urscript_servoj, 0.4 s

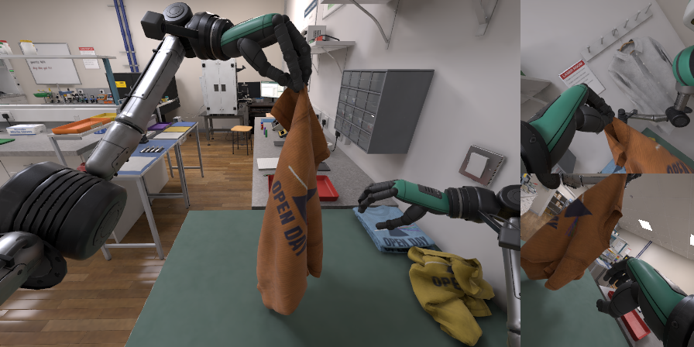R joints 29 20 22 97 83 -96 -51, 501 -260 1117, 30 53 -79, 38 70 61, 40, tips 14 19 124, 21 74 125, 4 74 125, -12 75 121, -28 77 110. L joints 90 4 -27 53 118 -95 -47, 461 -55 1403, -25 -61 -75, 28 69 -66, 0, tips 13 -44 123, 21 -49 125, 3 -52 126, -13 -47 122, -27 -49 110. Torso joints 334. Base. Head 0 24. Camera 113 0 1422, 89 0 -45, 0 -100 0
servoj([0.5015, 0.3415, 0.3893, 1.7015, 1.4422, -1.6684, -0.8932]) # right
rq_move(149) # right
set_thumb([0.014, 0.019, 0.124]) # right
set_index([0.021, 0.074, 0.125]) # right
set_middle([0.004, 0.074, 0.125]) # right
set_ring([-0.012, 0.075, 0.121]) # right
set_little([-0.028, 0.077, 0.110]) # right
servoj([1.5739, 0.0672, -0.4716, 0.9267, 2.0535, -1.6544, -0.8130]) # left
rq_move(255) # left
set_thumb([0.013, -0.044, 0.123]) # left
set_index([0.021, -0.049, 0.125]) # left
set_middle([0.003, -0.052, 0.126]) # left
set_ring([-0.013, -0.047, 0.122]) # left
set_little([-0.027, -0.049, 0.110]) # left
set_torso([0.334])
set_base([0.000, 0.000, 0.0000])
set_head([-0.0006, 0.4197])

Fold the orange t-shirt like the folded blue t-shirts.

servoj([0.4950, 0.3100, 0.4132, 1.6737, 1.4620, -1.6559, -0.7544]) # right
rq_move(107) # right
set_thumb([0.015, 0.012, 0.124]) # right
set_index([0.021, 0.082, 0.125]) # right
set_middle([0.004, 0.082, 0.125]) # right
set_ring([-0.012, 0.082, 0.121]) # right
set_little([-0.028, 0.084, 0.110]) # right
servoj([1.5906, 0.0894, -0.5300, 0.9316, 2.1303, -1.6526, -0.8320]) # left
set_thumb([0.019, -0.073, 0.108]) # left
set_index([0.019, -0.033, 0.117]) # left
set_middle([0.005, -0.041, 0.120]) # left
